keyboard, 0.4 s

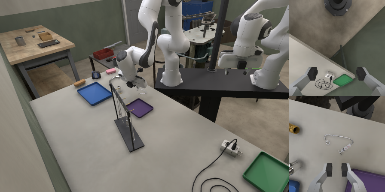R -98 620 971, 19 93 32, 82 3 -57, 19. L 467 462 803, 0 100 0, 99 0 -15, 80. Camera 696, -4 59 81, 100 6 0

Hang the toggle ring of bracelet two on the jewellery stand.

R> a2 f23 w42 i2 q1 l3
